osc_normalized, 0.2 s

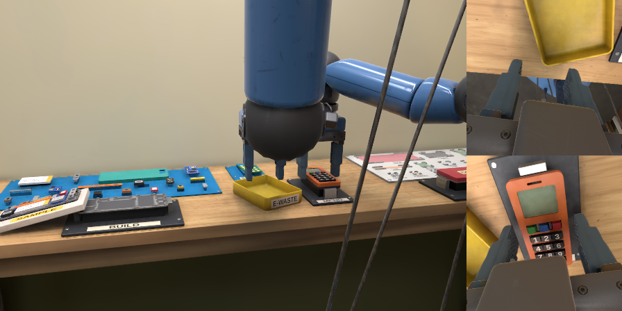R 411 -153 45, 1 0 -100, -36 -93 0, 67. L 387 16 78, 0 0 -100, -44 -90 0, 50. Base. Camera -291 524 340, 81 -52 -26, -54 -84 -1

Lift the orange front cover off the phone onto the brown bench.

[0.003, -0.004, -0.009, 0.005, 0.013, 0.014, 0.43, 0.000, 0.000, 0.000, 0.000, 0.000, 0.000, -0.07, 0.000, 0.000, 0.000]
